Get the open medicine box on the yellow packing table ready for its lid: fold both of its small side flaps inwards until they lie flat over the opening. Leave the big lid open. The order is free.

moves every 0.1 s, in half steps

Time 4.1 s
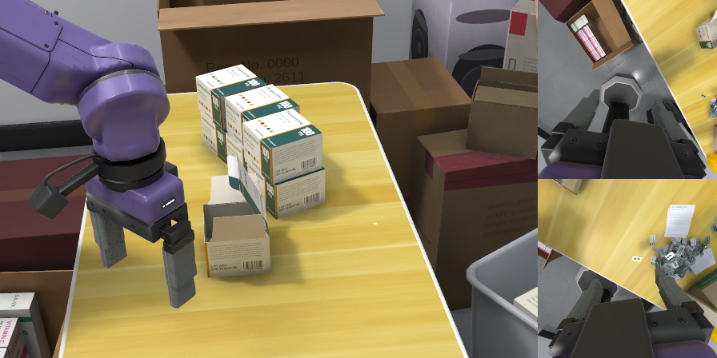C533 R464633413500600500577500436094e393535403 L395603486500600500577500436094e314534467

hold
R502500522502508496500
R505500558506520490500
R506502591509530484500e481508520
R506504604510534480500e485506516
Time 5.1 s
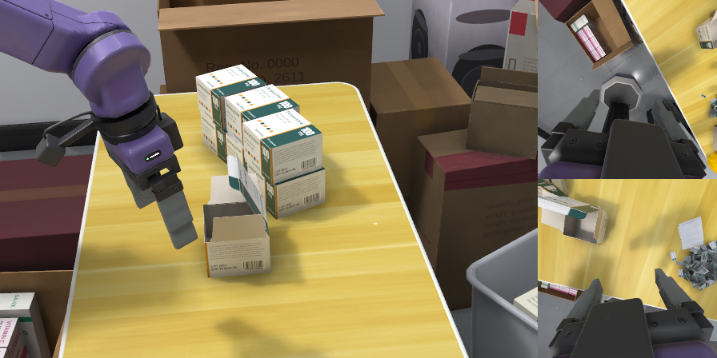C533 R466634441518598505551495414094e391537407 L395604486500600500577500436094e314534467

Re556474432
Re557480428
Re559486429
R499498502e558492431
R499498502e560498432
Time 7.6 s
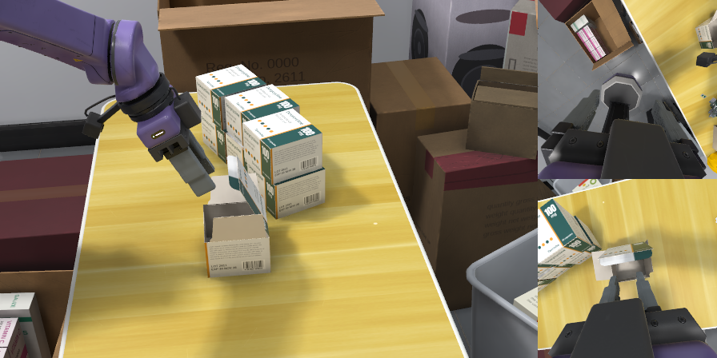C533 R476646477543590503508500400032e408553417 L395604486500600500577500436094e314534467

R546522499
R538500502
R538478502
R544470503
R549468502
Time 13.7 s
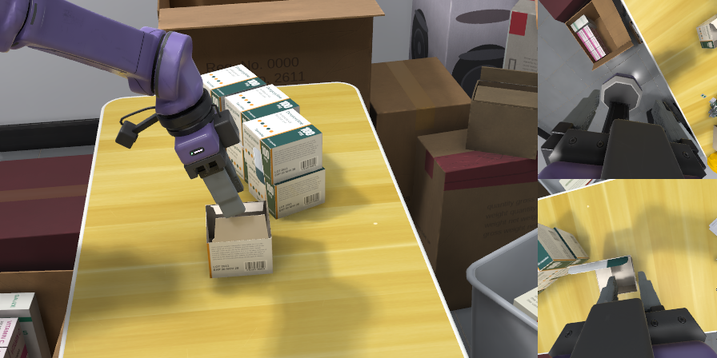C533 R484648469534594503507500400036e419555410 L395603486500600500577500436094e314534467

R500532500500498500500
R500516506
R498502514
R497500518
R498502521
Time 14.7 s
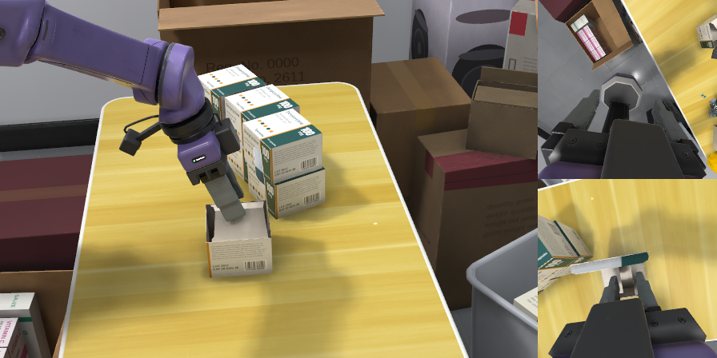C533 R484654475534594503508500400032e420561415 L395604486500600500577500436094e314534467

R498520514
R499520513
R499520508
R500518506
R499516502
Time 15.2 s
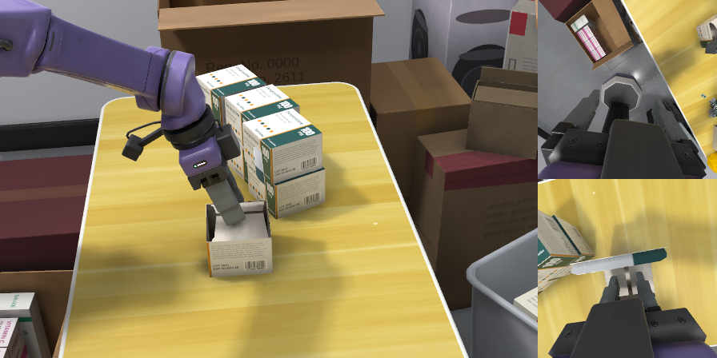C533 R483658477534594503508500400032e420565418 L395604486500600500577500436094e314534467

R500514500
R500510500
R500508500
hold
hold
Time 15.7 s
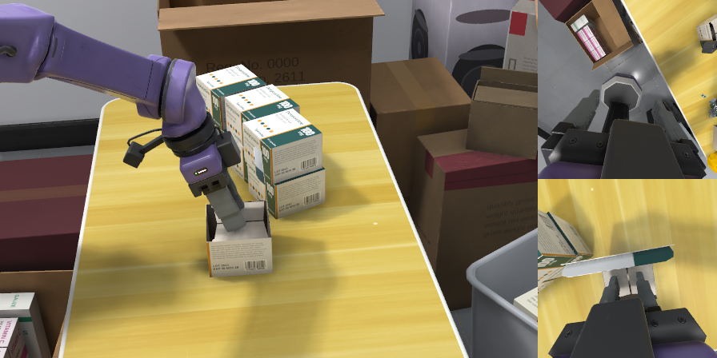C533 R483661477534594503508500400032e421567418 L395604486500600500577500436094e314534467

hold
hold
R501460498501500498500
R503420499500502496500
R507386499501502492500
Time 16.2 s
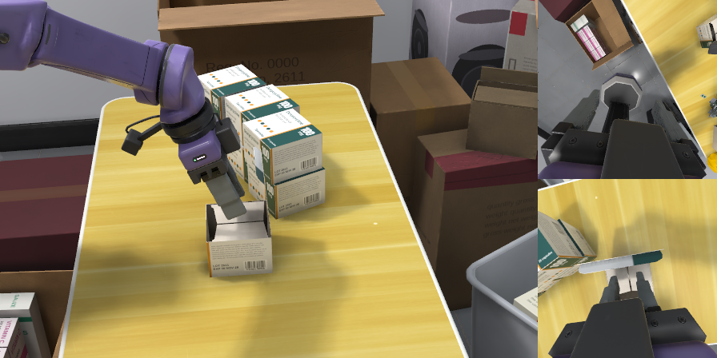C533 R484653477536593503508500400032e419563417 L395604486500600500577500436094e314534467

R513384499499502491500
R539392501501502492500e505476478
R567412505500502494500
R588466506
R591522504
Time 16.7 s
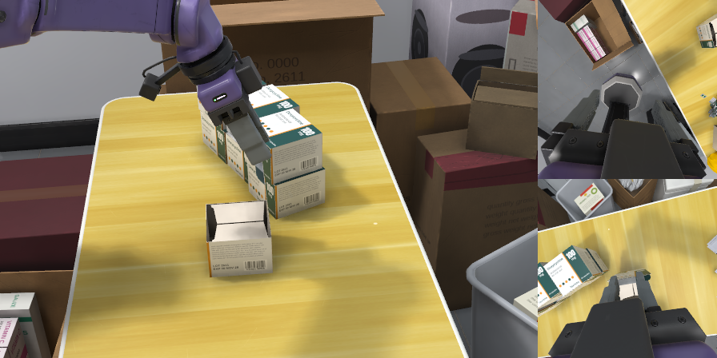C533 R495634478540592503506500400032e421560413 L395603485500600500577500436094e314534467

R559550502
R521544502
R485524500
R464512498
R452508496
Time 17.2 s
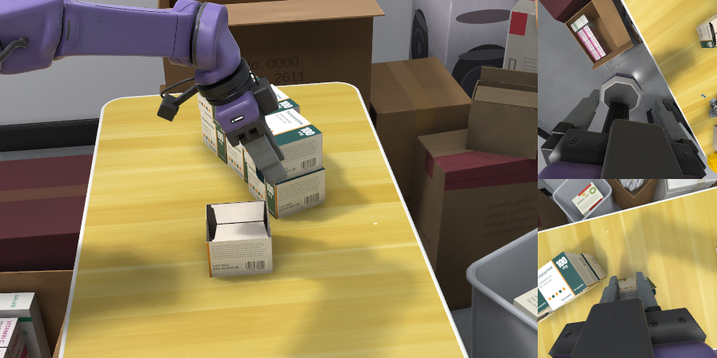C533 R497642478540591503506500400032e424567415 L395603486500600500577500436094e314534467

R450514497
R462512498
hold
hold
hold
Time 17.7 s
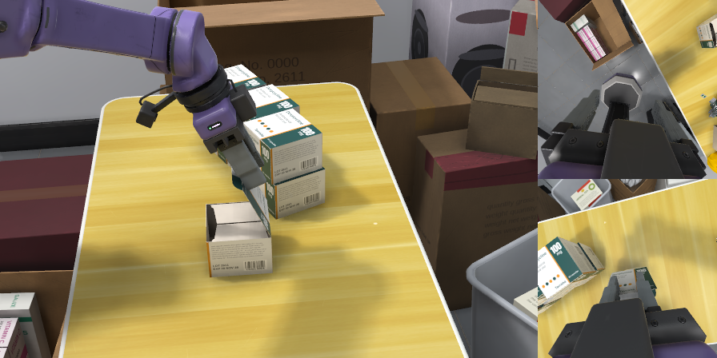C533 R491643478541591503506500400032e420562415 L395604486500600500577500436094e314534467

hold
R496466498
R491432494500500500537
R478404485
R462404472498500499540
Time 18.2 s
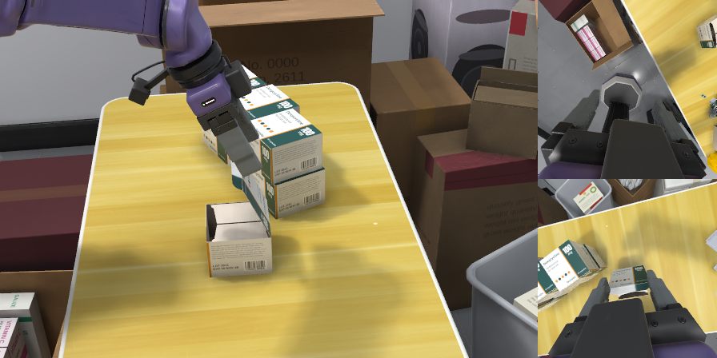C533 R489632476541591503506501400077e418557413 L395604486500600500577500436094e314534467

R444412462500500500527
R431424453e448414447
R417442443e442416440
R416460440
R438480456
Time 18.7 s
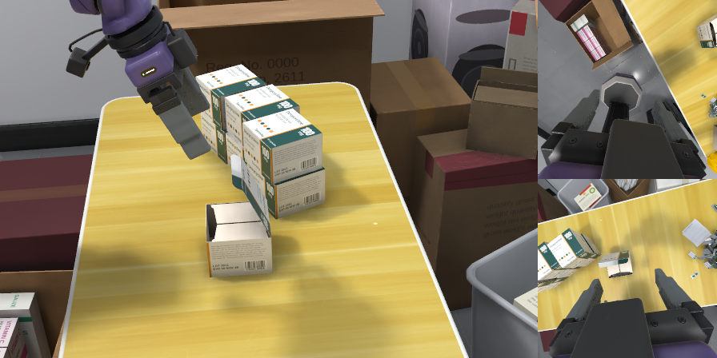C533 R475619466541591504507501400094e406538401 L395604486500600500577500436094e315534467

R469492476
hold
hold
hold
hold
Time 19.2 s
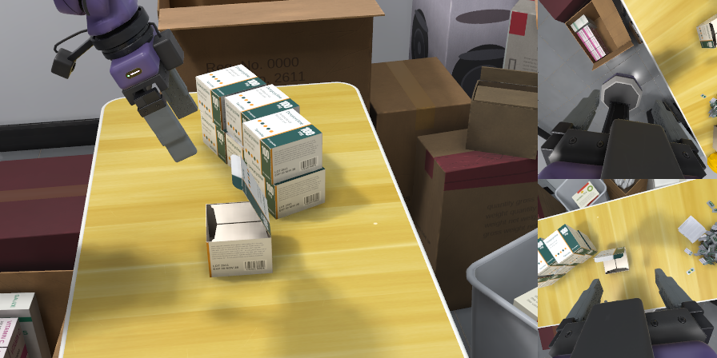C533 R471618464540591503506501400094e403536399 L395604486500600500577500436094e314534467

hold
hold
hold
R500500500
hold
hold
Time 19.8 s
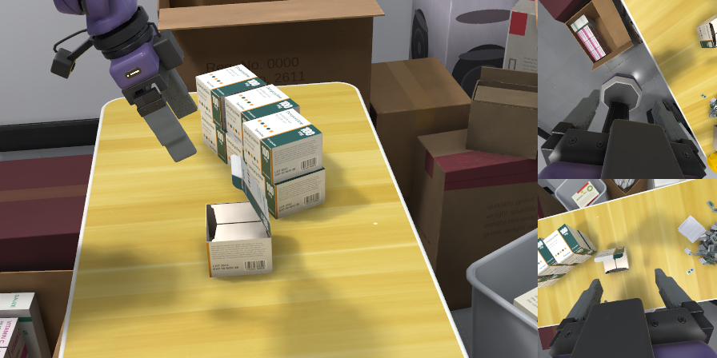C533 R471618463540591503506500400094e403536399 L395604486500600500577500436094e314534467

hold
hold
hold
hold
hold
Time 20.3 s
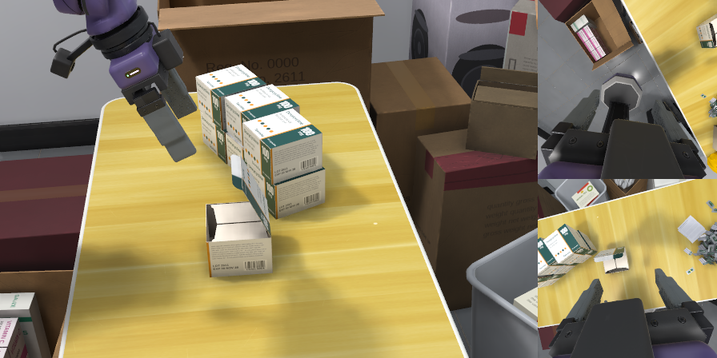C533 R471618463540591503506500400094e403536399 L395604486500600500577500436094e314534467

done
